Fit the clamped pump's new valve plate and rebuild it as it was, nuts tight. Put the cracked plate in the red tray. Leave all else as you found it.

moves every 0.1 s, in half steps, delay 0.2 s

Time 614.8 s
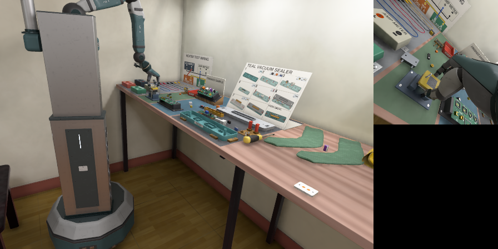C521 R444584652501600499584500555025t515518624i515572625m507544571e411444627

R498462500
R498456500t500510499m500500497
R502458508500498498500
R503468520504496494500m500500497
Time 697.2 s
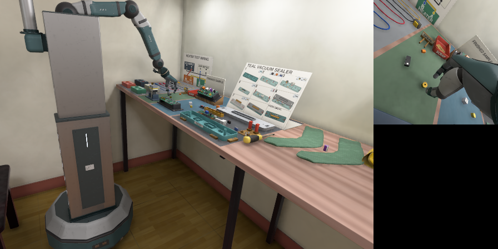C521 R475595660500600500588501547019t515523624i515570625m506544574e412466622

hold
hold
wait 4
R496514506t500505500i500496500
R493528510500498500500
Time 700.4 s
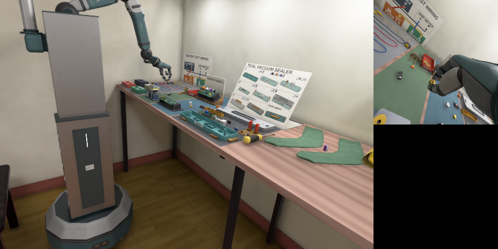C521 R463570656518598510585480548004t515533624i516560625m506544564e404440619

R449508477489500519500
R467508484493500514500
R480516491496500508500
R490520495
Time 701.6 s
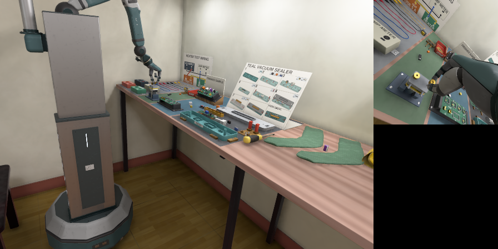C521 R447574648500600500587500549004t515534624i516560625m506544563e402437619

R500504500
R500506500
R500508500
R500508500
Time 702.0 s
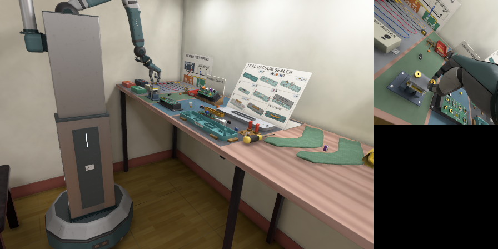C521 R446575648500600500587500549004t515534624i516560625m506544563e403438619

R500506500
R500506500
hold
hold
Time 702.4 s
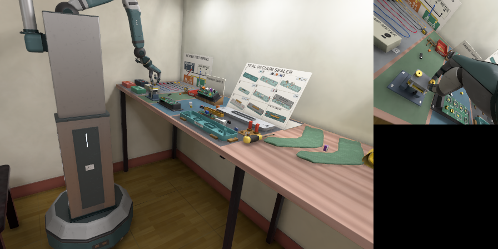C521 R446577648500600500587500549004t515533624i516559625m506544563e403439620

hold
Rt501504499i501497499
R500502502t500501500i500500501
R495500512500496500500t500498500i500502500
R489500519500494500500t500496500i500504500
R475498515500494500500
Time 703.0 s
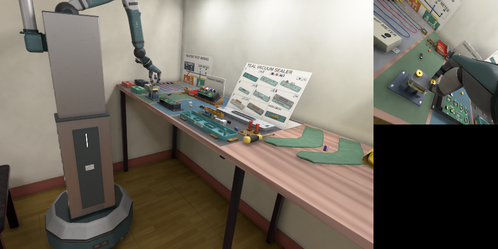C521 R446577649500600500587500550006t515532624i516561625m506544563e403439620

R470500496t500497500i499504500m500500502
R492500463500506500500t500498500i499503500m500500504
R525500443500514500500t500498500i499503500
R552500465500512502500m500499507
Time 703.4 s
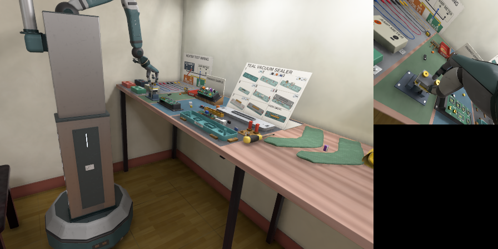C521 R442577649501600500586500552011t515529624i516564625m506544564e402439621

R558500505i500495499
R525500548500494500500m500500505
R480500565500486500500i500499500m500500502
R448500533500488500500m500500502
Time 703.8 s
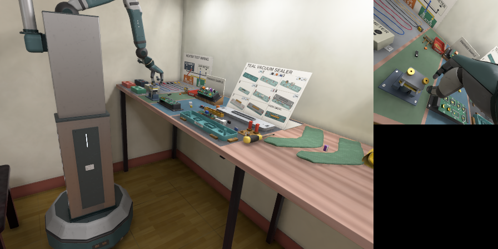C521 R451577648500600500588500548014t512526624i515567625m506543572e405440619

R440500493t513507501
R475500452500508500500t505504500
R522500435500516500500t501501500m500501501
R552500465500512500500t499500500
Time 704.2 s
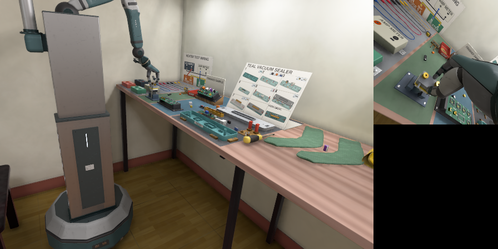C521 R442577648500600500586500550014t516527624i515568625m506543573e402439620

R556502507
R523500549500492500500
R482500565500486500500
R450498533500488500500
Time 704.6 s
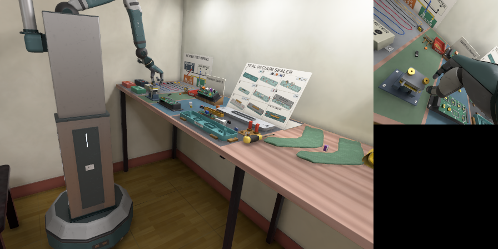C521 R451577646500600500589500546014t515527624i515567625m507544574e405440618

R442498493t511508500
R475502450500508500500t504505499
R520500435500516500500t501501500
R552500465500512500500t499500500
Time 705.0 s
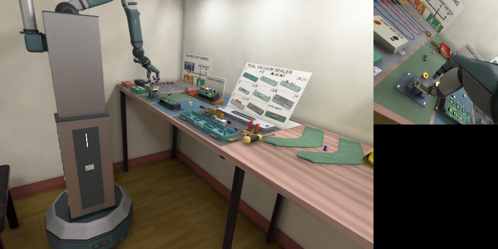C521 R442577650500600500585500552014t516526625i515567625m507544574e402439622

R556500507500504500500
R523500549500492500500
R480500565500486500500
R448500533500488500500
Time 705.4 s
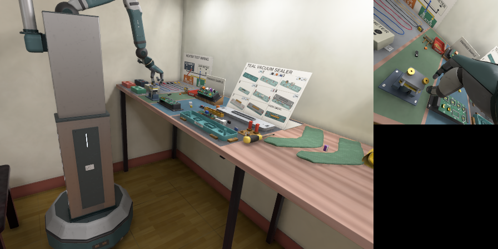C521 R451577646500600500589500546014t515527624i515567625m507544574e405440618

R442500493t511508500
R475502452500508500500
R520500435502516500500t501501500
R552500463500512500500i500499500
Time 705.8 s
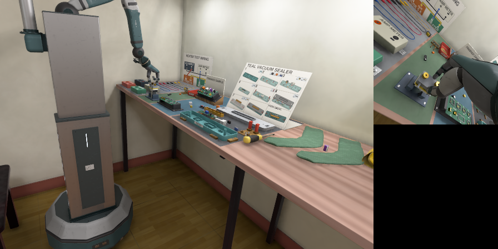C521 R442577648500600500586500551014t516527624i515568625m507544574e403439621

R558500507i500495499
R525500552500492500500i500499500
R480500565500486500500
R448500533500488500500
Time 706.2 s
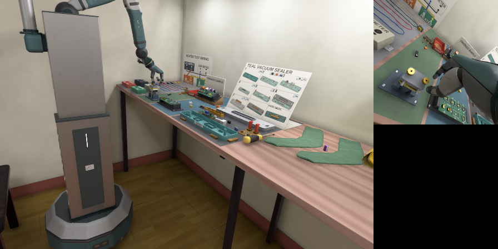C521 R451577646500600500589500547014t516527624i515567625m507544574e405440618

R440500493t512507500
R475502452500508500500
R520500435502516500500t501501500
R552500463500514500500
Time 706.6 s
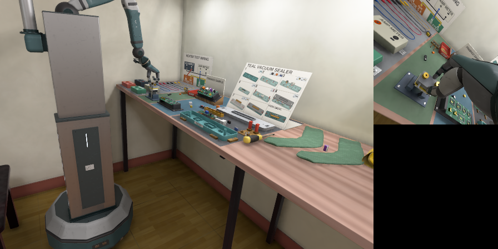C521 R442578650500600500585500552015t515526624i515567625m507544574e402439622

R556500507500504500500t499500500i500495499
R525498552500492500500
R480500565498486500500i500499500
R448500531500488500500
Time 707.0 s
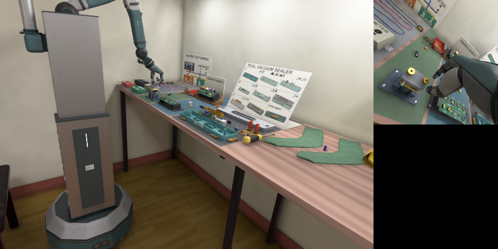C521 R451577646500600500589500546014t516526624i515567625m507544574e405440618

R442500493t511508500
R477500453500508500500t504505500
R516500433500516500500t501501500
R523500449500512500500t499500500i499499500
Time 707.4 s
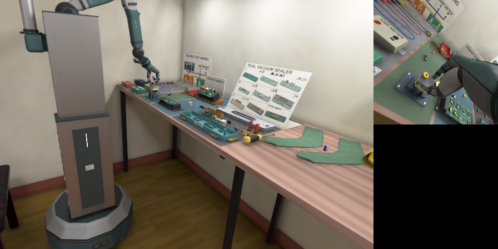C521 R442578650500600500586500552014t516526625i515567625m507544574e402439622

R509500475i500495499
hold
R500500500
hold
